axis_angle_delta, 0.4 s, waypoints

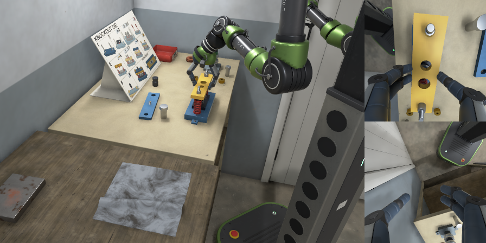R 446 -300 167, 0 0 -100, -50 87 0, 60, tips 0 -39 145, 12 38 146, -12 38 146. L 388 232 114, -1 0 -100, 70 71 -1, 44, tips 0 30 144, 12 -31 146, -12 -31 146. Base. Camera -510 874 671, 70 -44 -56, -50 -86 4

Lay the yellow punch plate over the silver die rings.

right position: 0.0 0.0 0.0; rotation: -0.72 -0.69 0.03 0.1; gripper: 6.0; thumb: 0.0 0.0 0.0; index: 0.0 0.0 0.0; middle: 0.0 0.0 0.0
left position: 0.0 0.0 -1.0; gripper: 2.9; thumb: 0.0 -2.3 -0.8; index: 0.0 1.9 -0.5; middle: 0.0 2.0 -0.5
base: 0.0 0.0 0.0
